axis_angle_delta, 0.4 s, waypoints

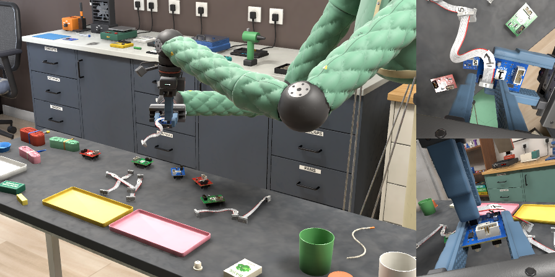R 791 10 959, 18 98 0, 98 -18 0, 39. L 781 26 987, 5 0 -100, -19 -98 -1, 25. Camera 942 1724 1521, -15 -93 -34, -99 16 0

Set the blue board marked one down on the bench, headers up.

right position: 0.0 0.0 0.0; gripper: 2.9
left position: 0.1 -0.6 1.0; rotation: -0.03 0.84 0.53 0.5; gripper: 6.5
